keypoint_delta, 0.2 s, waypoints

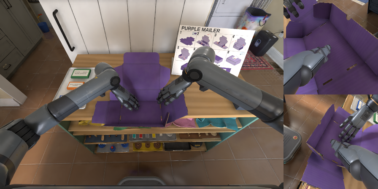R 181 491 340, 39 92 -8, -90 40 17, 28, tips 58 103 74, 33 143 96, 6 153 101, -22 144 97. L -123 595 378, -34 94 -9, -94 -34 -3, 29, tips 58 -103 74, 33 -143 96, 6 -153 101, -22 -144 97. Base. Head 0 53. Camera 1465, 0 79 61, 100 0 0

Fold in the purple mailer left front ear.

R478545505506498499498502501t500500500i500500501m500501500r500500500 L502514500500495496470490495i500500500m499514514r500500500
